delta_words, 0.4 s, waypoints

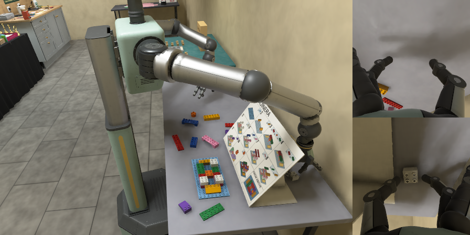R 463 773 669, 0 100 0, 97 0 25, 43, tips 0 -31 145, 23 102 129, 0 29 146, -23 102 130. L 170 738 1357, 0 100 1, 79 0 61, 76, tips 0 48 145, 23 -102 129, 0 -46 146, -23 -101 131. Base. Camera 1558, -3 57 82, 100 6 0

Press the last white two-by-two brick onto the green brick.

R down 9 away 1 tipaway 0 close 24t500514498i500498502m500483497r500498501 L right 0 tipaway 0 close 1t500500500i500501501m500500500r500497497 B500500500
